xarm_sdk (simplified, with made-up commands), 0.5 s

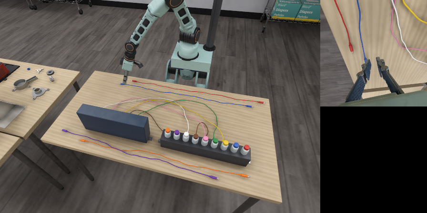R 286 -383 85, 7 -30 -95, 98 20 0, 22. Base. Camera 1171 133 936, -63 -19 -75, -26 96 -3
arm.set_servo_cartesian([285.9, -383.0, 85.4, 179.8, 17.8, 101.7])
arm.set_gripper_position(134)
base.move(0.0, 0.0, 0.0)

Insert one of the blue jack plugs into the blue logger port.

arm.set_servo_cartesian([250.6, -423.5, 84.3, 180.0, 18.2, 95.4])
